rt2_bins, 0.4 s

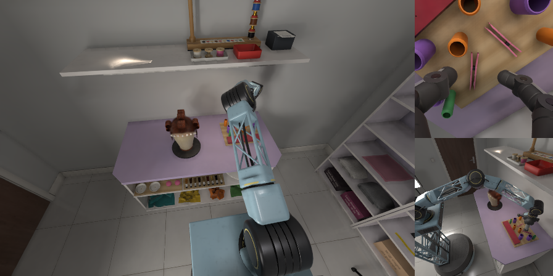R 912 -242 109, 6 10 -99, 65 75 11, 54, tips 0 -49 176, 30 125 157, 0 29 178, -30 125 157. Base. Camera 18 191 939, 66 -10 -74, -15 -99 0

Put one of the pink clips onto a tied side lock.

0 135 116 107 111 143 119 205 128 139 128 128 128 128 128 125 128 128 128 128 128 128 128
